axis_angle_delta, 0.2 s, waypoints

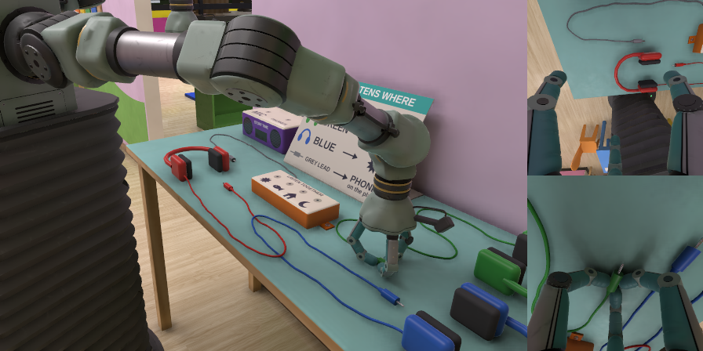R 268 -711 739, 0 0 -100, -89 46 0, 13, tips 0 -16 132, 11 8 131, -12 8 131. L 489 -63 996, 0 0 -100, 0 -100 0, 142, tips 0 82 147, 71 -41 147, -71 -41 147. Camera -374 -880 1196, 77 50 -40, 55 -84 0

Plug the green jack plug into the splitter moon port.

right position: 0.1 0.0 -0.1; gripper: 0.0; thumb: 0.0 0.8 -0.5; index: -0.8 -0.6 -0.6; middle: 0.9 -0.7 -0.8
left position: 0.0 0.0 0.0
